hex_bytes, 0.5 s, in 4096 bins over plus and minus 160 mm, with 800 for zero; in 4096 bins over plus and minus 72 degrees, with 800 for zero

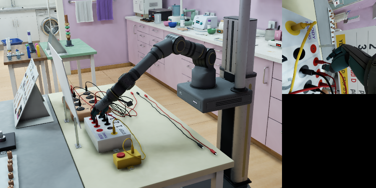R -224 591 1349, -38 86 34, -74 -6 -67, 10, tips 12 24 105, 13 56 105, 6 36 62. Base. Camera 1456, -1 34 94, 100 4 0

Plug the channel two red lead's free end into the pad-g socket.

3513EB71680A8C5816E048008008008067D1805800800800800800800
